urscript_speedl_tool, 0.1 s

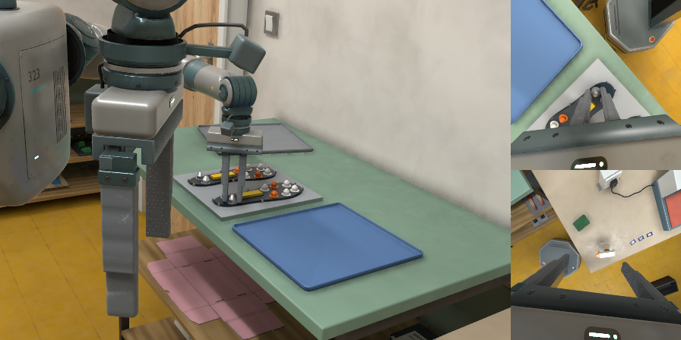R -85 274 470, 0 100 0, -5 0 -100, 128. L -16 561 1288, 1 100 0, -100 1 7, 23. Base. Camera 595, 2 36 93, 100 -7 0

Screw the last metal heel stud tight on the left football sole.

speedl(in_tool([0.000, 0.000, 0.000, 0.00, 0.00, 0.00]), a=5) # right
rq_move(0) # right
speedl(in_tool([0.005, -0.004, 0.000, 0.00, 0.00, 0.00]), a=5) # left
rq_move(254) # left
set_base([0.000, 0.000, 0.00])
